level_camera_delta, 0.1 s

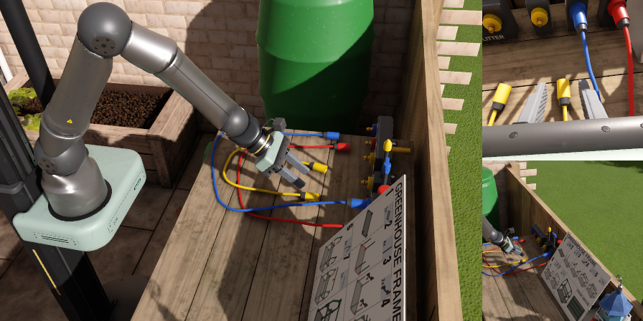R 88 814 854, 72 66 -22, -29 0 -96, 41. Base. Camera 1754, -5 66 75, 100 8 0

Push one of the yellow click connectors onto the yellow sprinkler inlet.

R512533496500500500499 B500500500
